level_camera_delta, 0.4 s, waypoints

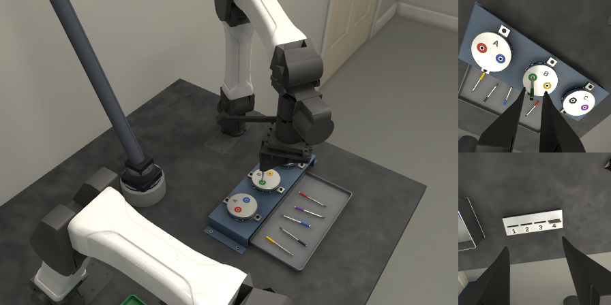R -15 663 221, -2 100 4, 53 -2 84, 75. L 76 666 662, -1 100 0, 25 1 97, 26. Camera 780, 0 69 72, 100 0 0

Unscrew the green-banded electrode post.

L500499498499596499500
